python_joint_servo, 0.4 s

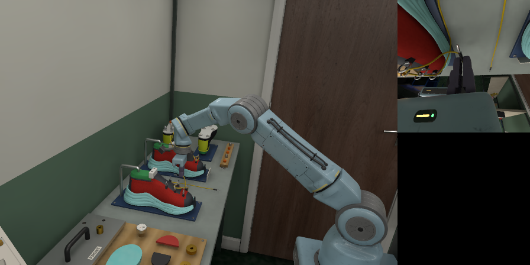R joints 16 53 -21 69 0 78 116, 626 -266 94, -4 9 -100, 4 -100 -9, 4. Torso joints 505. Camera 367 722 630, 19 -92 -33, -97 -22 7
arm.servo_j([0.272, 0.928, -0.368, 1.211, -0.001, 1.356, 2.028])
arm.gripper.move(0.004)
torso.move(0.505)

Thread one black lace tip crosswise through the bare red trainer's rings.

arm.servo_j([0.263, 0.847, -0.240, 1.242, -0.181, 1.519, 1.705])
arm.gripper.move(0.000)
